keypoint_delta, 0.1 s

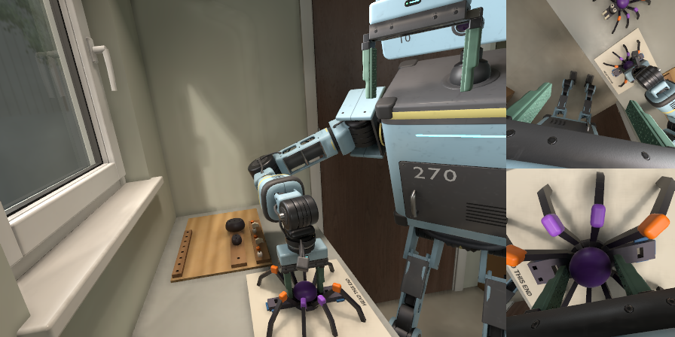R 73 477 556, 1 100 0, -99 1 -11, 66. L 233 18 407, 0 100 0, -74 0 68, 110. Base. Camera 1290, -3 27 96, 99 12 0

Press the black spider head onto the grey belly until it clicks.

R500472500 L500500500 B500500500
